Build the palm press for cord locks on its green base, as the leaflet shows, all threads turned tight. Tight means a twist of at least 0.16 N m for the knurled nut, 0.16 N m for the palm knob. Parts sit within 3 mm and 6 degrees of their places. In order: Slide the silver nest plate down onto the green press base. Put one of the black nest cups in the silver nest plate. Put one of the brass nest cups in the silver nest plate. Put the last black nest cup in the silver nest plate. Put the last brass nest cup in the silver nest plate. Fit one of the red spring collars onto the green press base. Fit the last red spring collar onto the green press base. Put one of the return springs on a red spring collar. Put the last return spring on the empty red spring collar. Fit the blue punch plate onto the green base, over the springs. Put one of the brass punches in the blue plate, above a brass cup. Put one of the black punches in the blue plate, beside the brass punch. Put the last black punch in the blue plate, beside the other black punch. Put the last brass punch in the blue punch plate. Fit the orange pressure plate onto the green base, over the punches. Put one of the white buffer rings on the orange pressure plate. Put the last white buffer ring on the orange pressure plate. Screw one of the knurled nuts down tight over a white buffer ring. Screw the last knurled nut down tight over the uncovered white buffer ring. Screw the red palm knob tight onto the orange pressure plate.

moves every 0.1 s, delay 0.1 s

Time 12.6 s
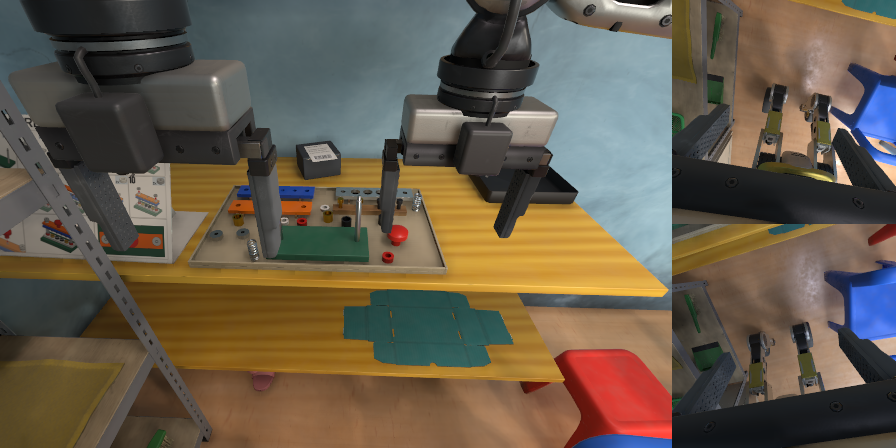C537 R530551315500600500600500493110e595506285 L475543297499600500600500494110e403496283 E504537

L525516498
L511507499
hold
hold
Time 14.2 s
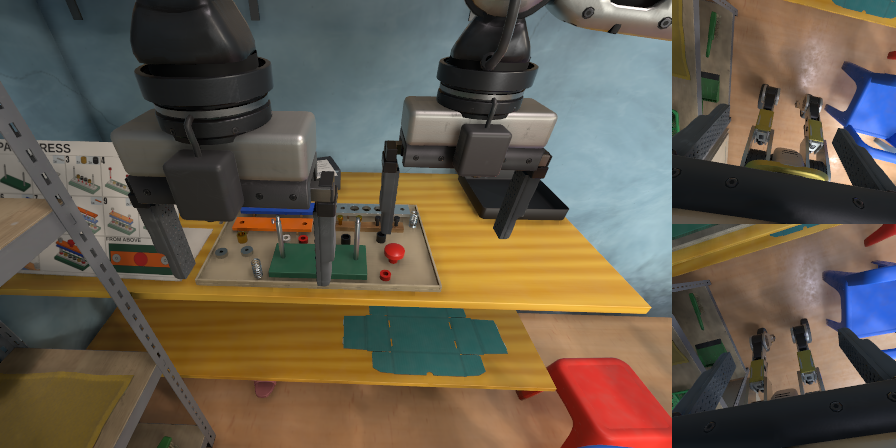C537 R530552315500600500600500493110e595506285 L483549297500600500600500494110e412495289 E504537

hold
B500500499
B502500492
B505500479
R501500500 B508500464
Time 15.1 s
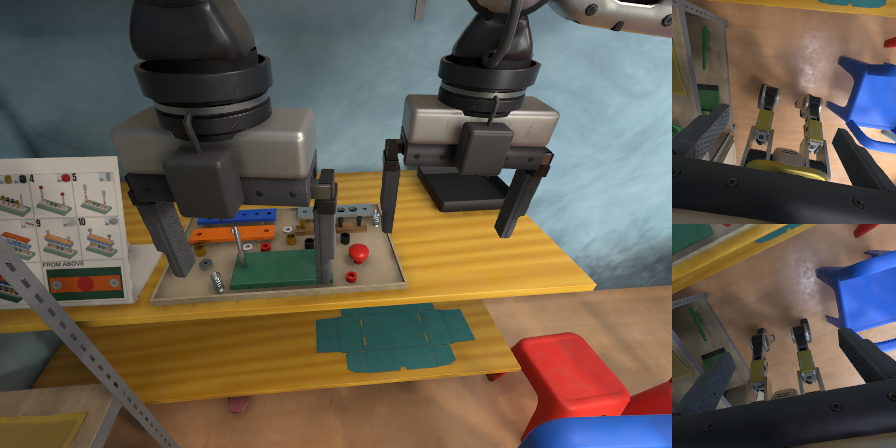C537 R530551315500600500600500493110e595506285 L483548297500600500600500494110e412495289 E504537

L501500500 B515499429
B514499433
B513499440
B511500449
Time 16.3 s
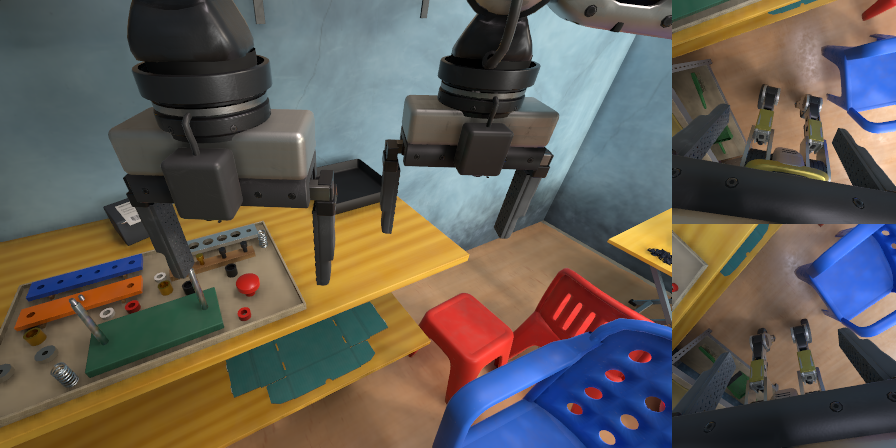C537 R530551315500600500600500493110e595506286 L483548297500600500600500494110e412495289 E504537

B553500497
B546500497
B534500498
B518500499
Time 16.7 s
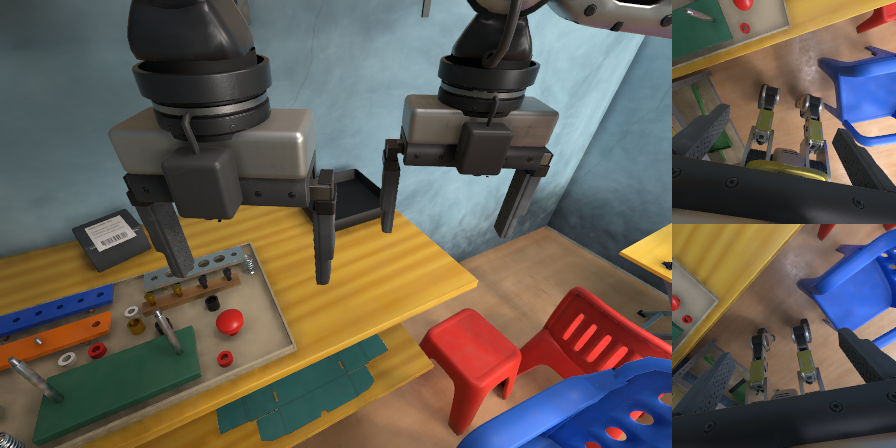C537 R530551315500600500600500493110e595506285 L483549297500600500600500494110e412495288 E504537

R499498497
hold
R500499499
hold
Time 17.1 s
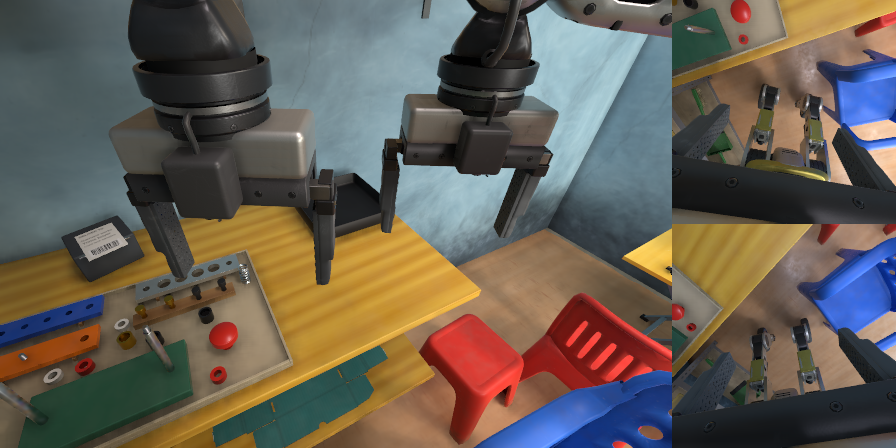C537 R530551315500600500600500493110e595506286 L483548297500600500600500494110e412495289 E504537

hold
hold
hold
E508501
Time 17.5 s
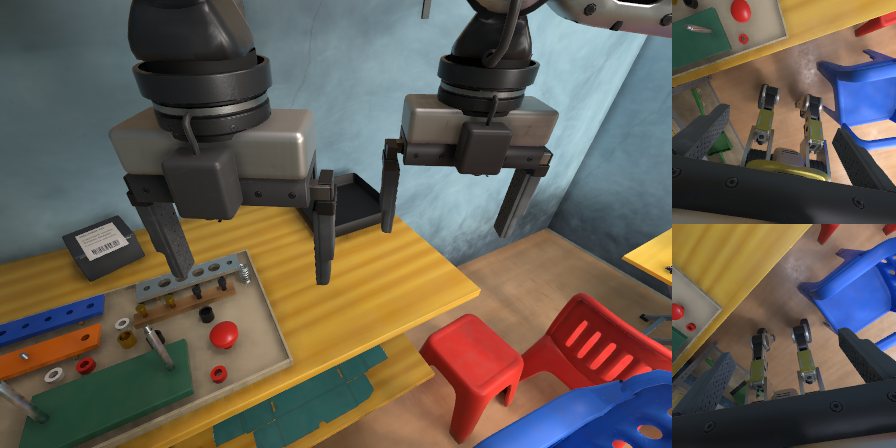C537 R530551315500600500600500493110e595506285 L483548297500600500600500494110e412495289 E504537

E531505
E564510
E596515
E620518
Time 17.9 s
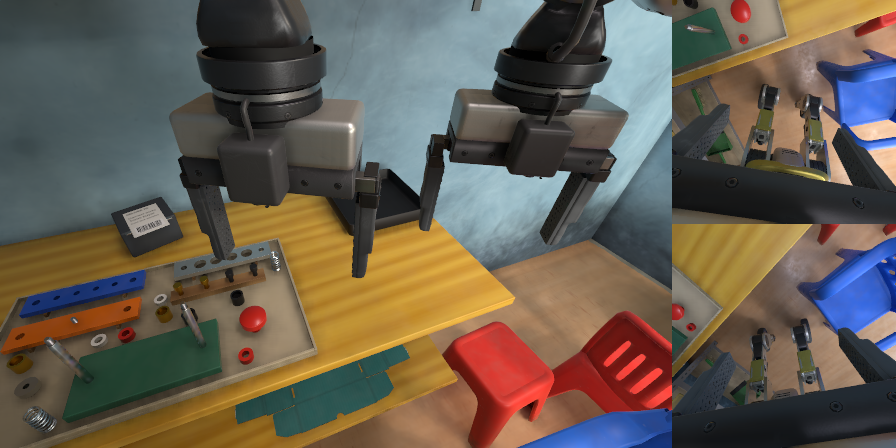C539 R544551310500600500597500477110e603505270 L495548299500600500597500478110e423495303 E513539

E628520
E621519
E598515
E563509
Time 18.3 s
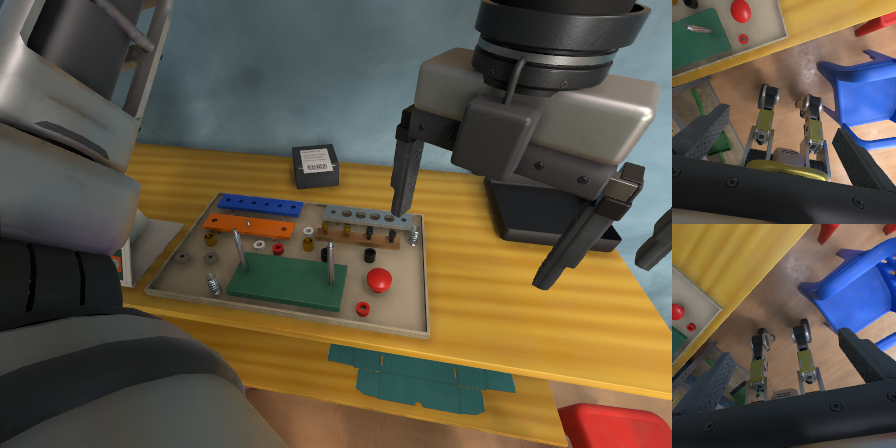C543 R579549278500600500572500431110e609504213 L531546293500600500572500431110e471493333 E544543

hold
hold
hold
hold
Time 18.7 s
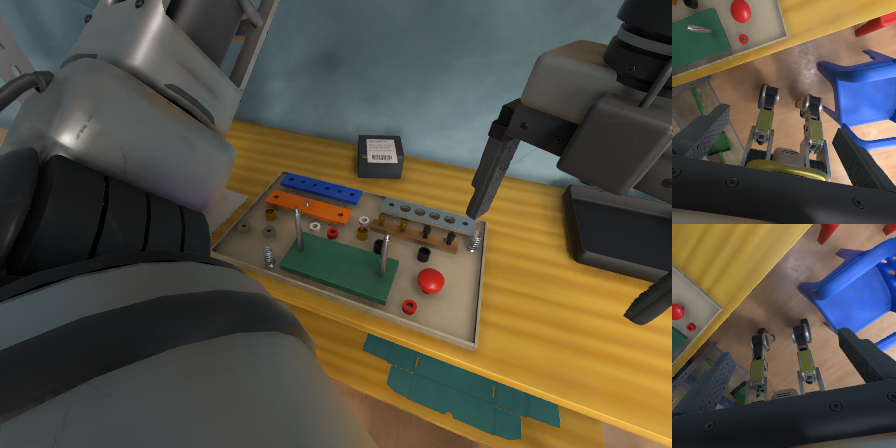C545 R586548265500600500560500420110e605503196 L541546288500600500561500420110e488493337 E553545

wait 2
L499511510500505500500
L498522521500510500500
L498530533500512500500
L500533540500513500496
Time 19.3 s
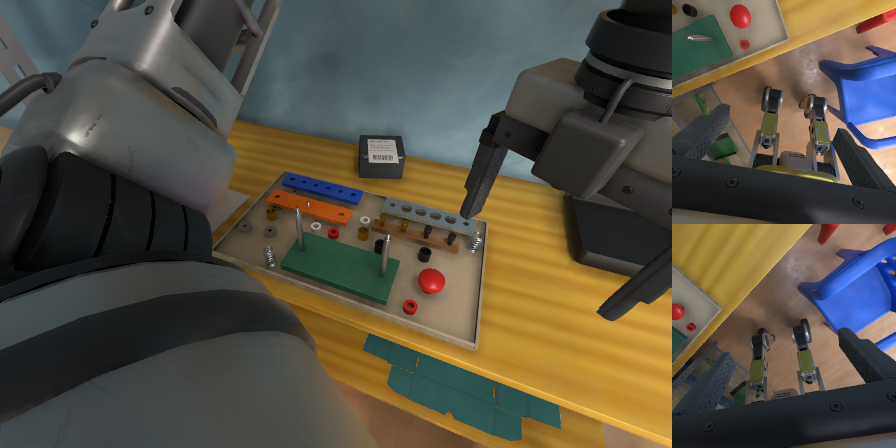C545 R586548265500600500560500420110e605503196 L541551292500600500554500416110e487497340 E553545

L503533544500513500500
L505530546500512500494
L506528547501512500500e485519508
L507526548501512499493e487516506
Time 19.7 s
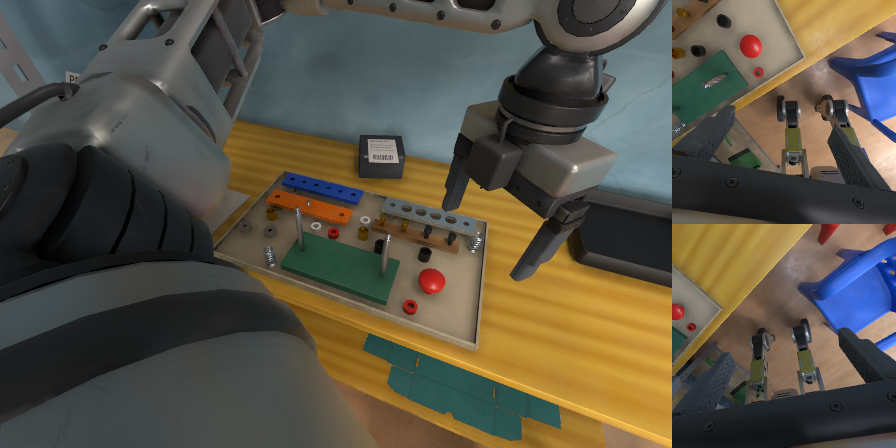C545 R586548265500600500560500420110e605503196 L542565311499600499537500407100e479509346 E553545

L508524549500512499500e490516505
L509523550500512500494e496513503
L510523549501513500500
L510522549501513500494
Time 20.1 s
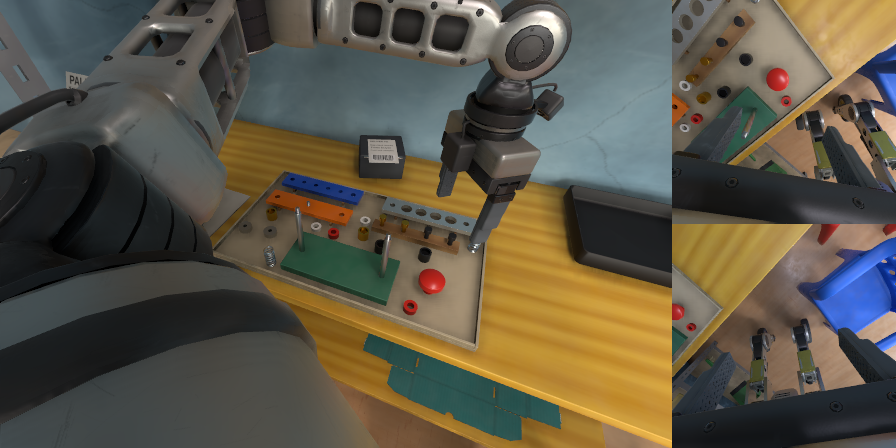C545 R586549265500600500560500420110e605503196 L545576333500600499520499402087e475516349 E553545

L510522549501512500500
L511522549501512499494
L512524548500513499500
L512526547500513500493
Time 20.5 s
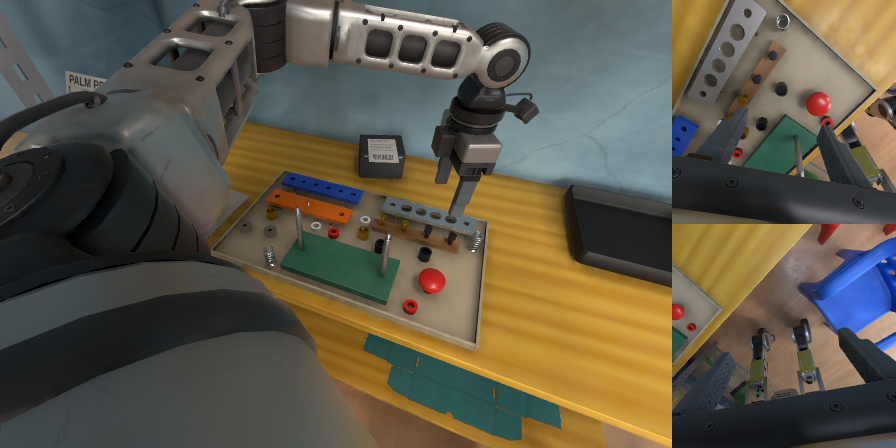C545 R586548265500600500560500420110e605503196 L549586355499600500501500400075e478522349 E553545

L511530545501512500500
L510534541501512499494
L508540534501513499500e525520493
L506544526501513499500
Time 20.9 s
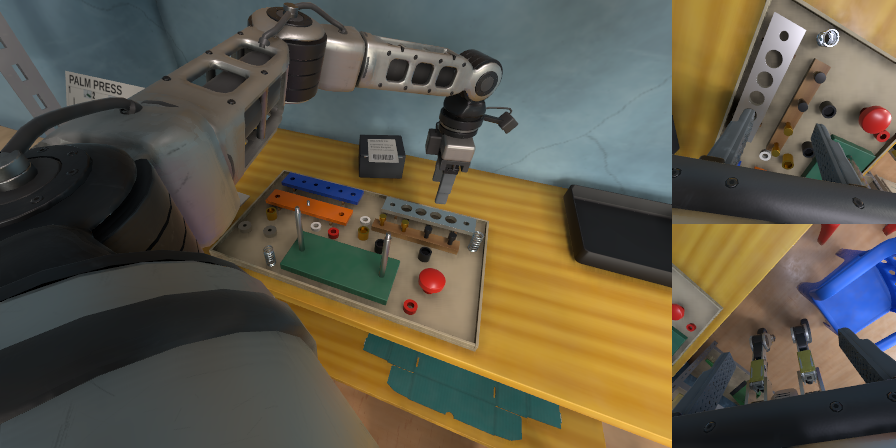C545 R586548265500600500560500420110e605503196 L553599374499600499482499402062e488530348 E553545

L505542515500512499500
L503535506500511499500
L502519502501507499500
L502506500
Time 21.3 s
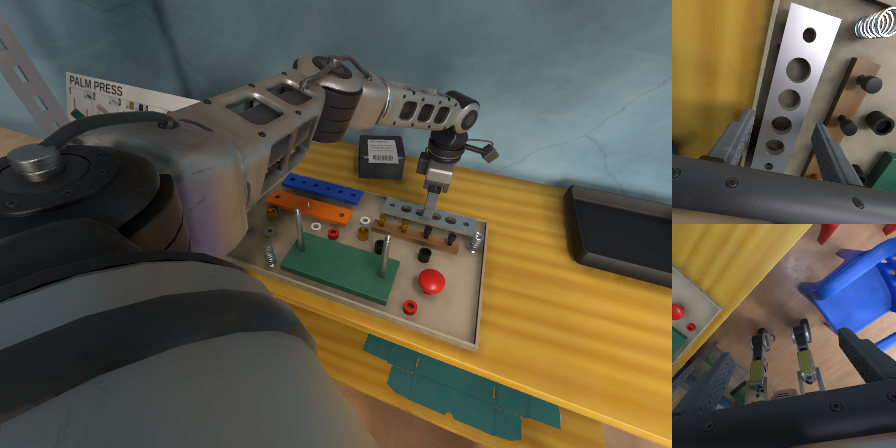C545 R586549265500600500560500420110e605503196 L554618382500600499464499407062e497541344 E553545

hold
L501500499500500500500
L501501500
L501507499
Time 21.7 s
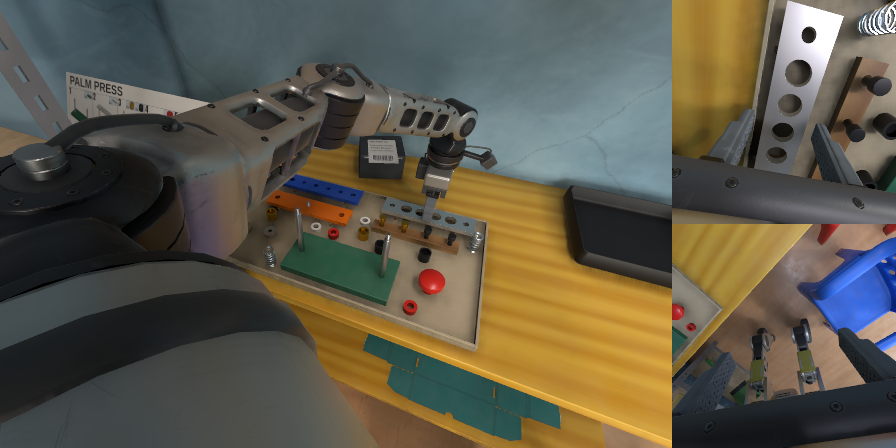C545 R586549265500600500560500420110e605503196 L555619382500600500462500407062e497542344 E553545

L501512497499501500500
L501510498
L501505500
hold
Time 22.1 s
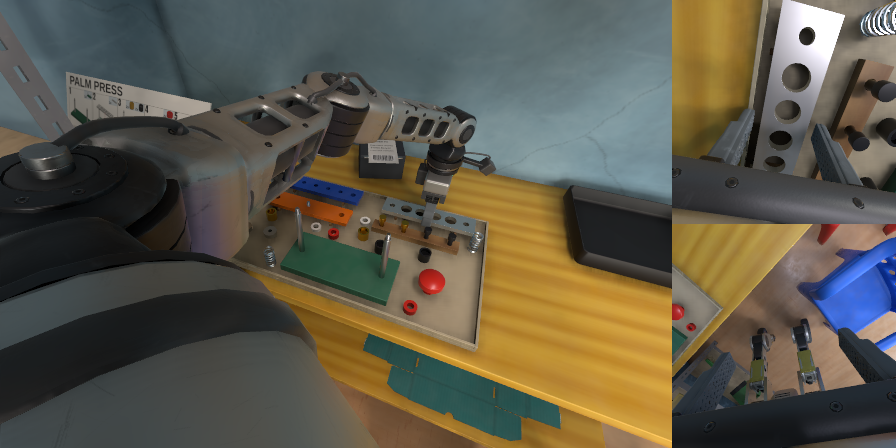C545 R586549265500600500560500420110e605503196 L555623382500600499461499408062e499544343 E553545

L500500500
L500500500500500501476
hold
hold
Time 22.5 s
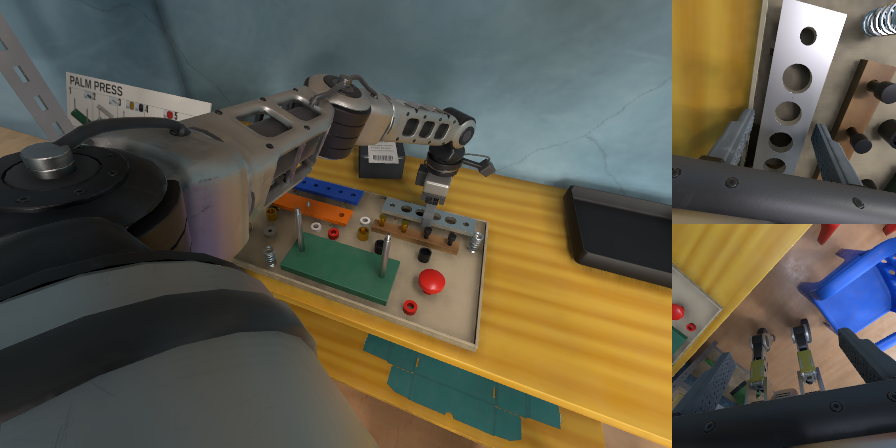C545 R586549265500600500560500420110e605503196 L555623382500600499461499408058e500545343 E553545

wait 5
L499501500
hold
hold
L494486498
L487472495
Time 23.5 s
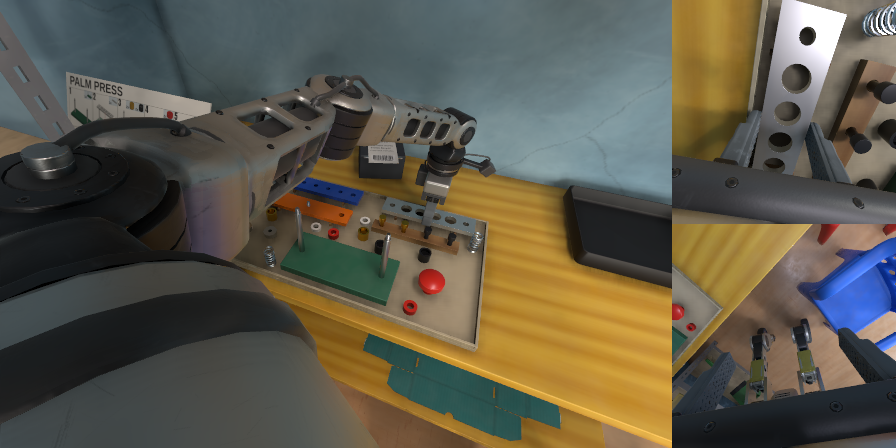C545 R586549265500600500560500420110e605503196 L555623381499600499461499408048e500545343 E553545

L477463490e457470516
Re500501500 L467464483e449470515
L462467477e444476510
L461471472e446483504
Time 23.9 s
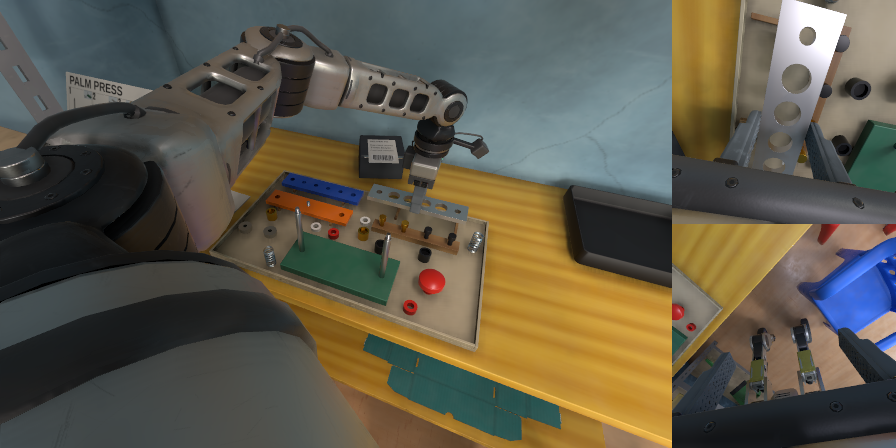C545 R586549265500600500560500420110e605503196 L543608376499600500461500408048e482533349 E553545

L461473469e447487499
L461475468e451491496
L462476466499500500500e454496493
L463476466e456498490
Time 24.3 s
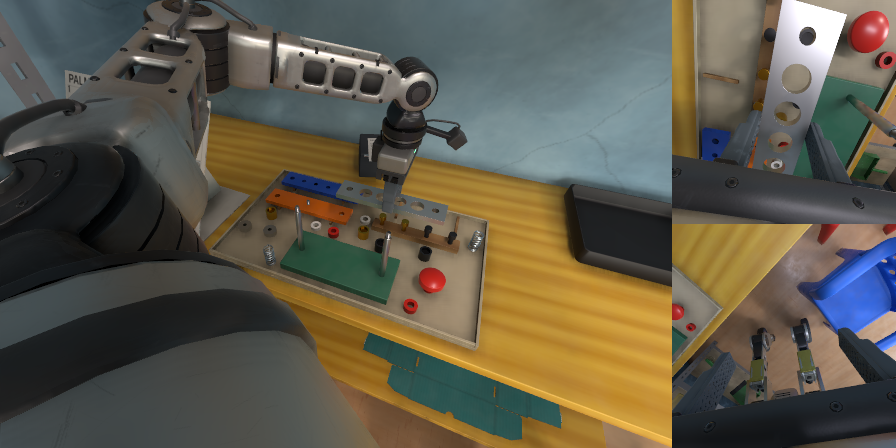C545 R586548265500600500560500420110e605504196 L526596362500600500461500408048e459527349 E553545

L462476467e456501487
L462476470
L465479476
L471484483
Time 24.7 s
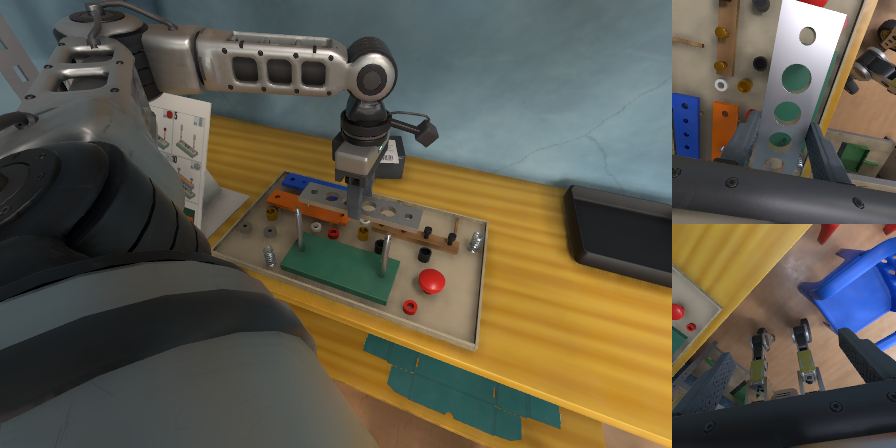C545 R586549265500600500560500420110e605503196 L509587348500600500461500408048e440528344 E553545

L484491491
hold
hold
hold
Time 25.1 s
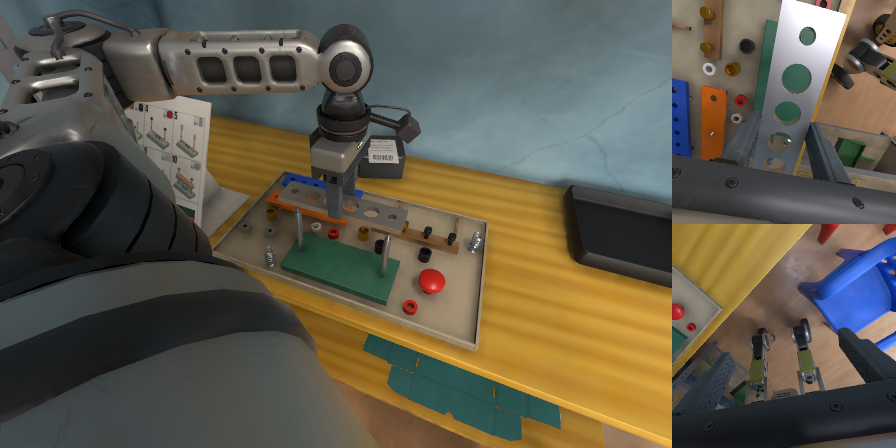C545 R586549265500600500560500420110e605503196 L504584345500600499461499408048e432530340 E553545

L498509500
L497518500501500500500
L498518500
L499512500
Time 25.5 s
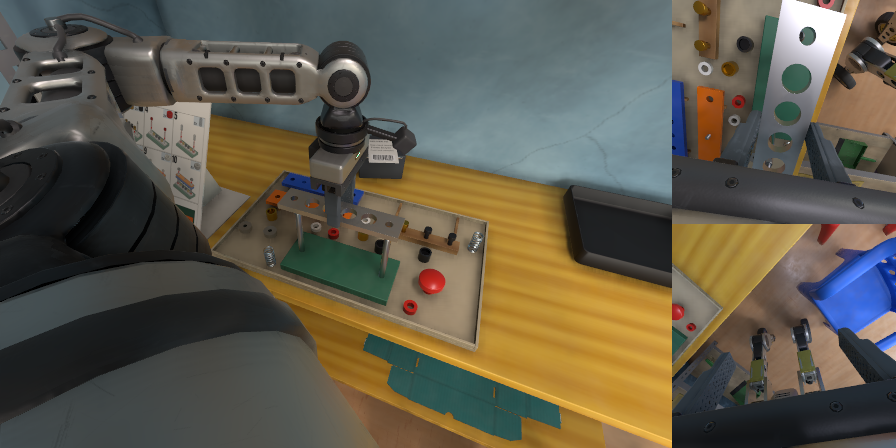C545 R586549265500600500560500420110e605503196 L503589345499600500461500408048e431530339 E553545

L500510500
L500510500
L500512500
L500516500
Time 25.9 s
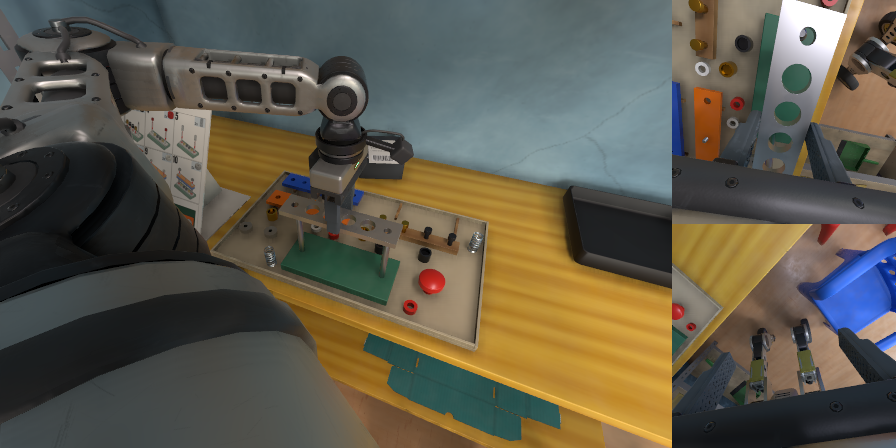C545 R586549265500600500560500420110e606504197 L503592346500600501462501408048e431531340 E553545

L500514500
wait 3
L500507500
hold
L500511500
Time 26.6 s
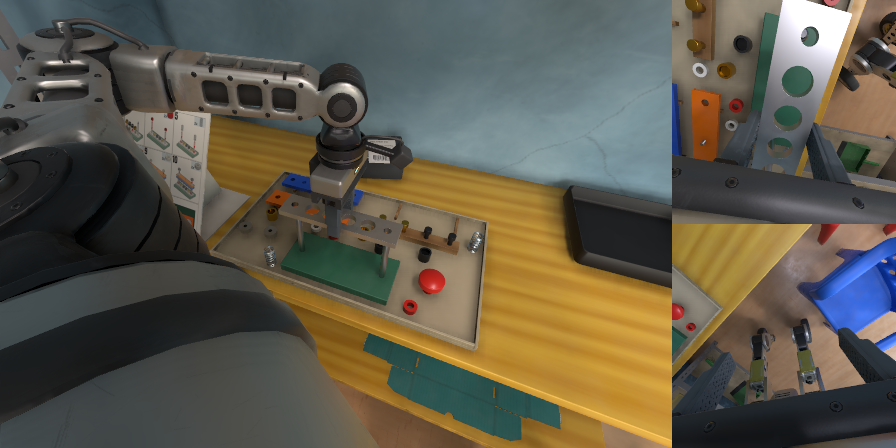C545 R586549265500600500560500420110e606504196 L503594345500600501462501408048e431531340 E553545

L500515500
L500515500
hold
hold
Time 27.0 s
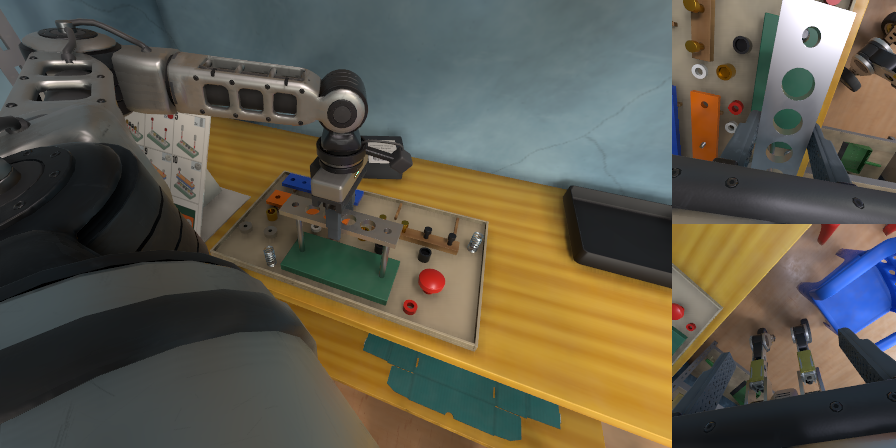C545 R586549265500600500560500420110e606503196 L503596345500600501461501408048e432531340 E553545

hold
L499505501501499503500
L498506501501499505500
L498508501501499505500
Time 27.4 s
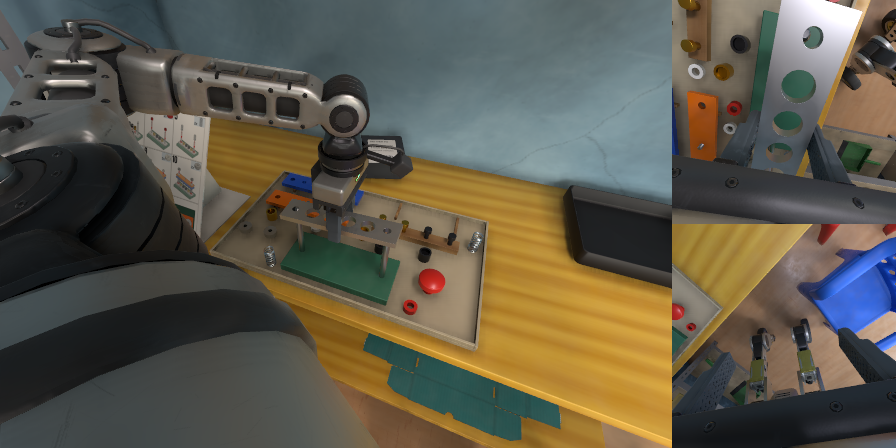C545 R586549265500600500560500420110e606503196 L503597345498600502461501408048e432531341 E553545

L499511501
hold
hold
hold
